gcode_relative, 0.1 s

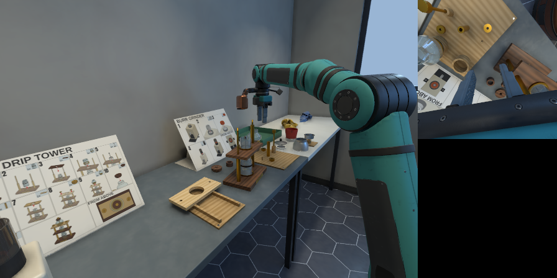R 576 -551 243, 0 0 -100, -71 71 0, 42. Camera 263 397 443, 54 -79 -29, -83 -55 -6

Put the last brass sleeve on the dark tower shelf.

G91 G1 X-1.6 Y-15.1 Z-17.3 A0.3 B-0.2 C1.5 S41.8
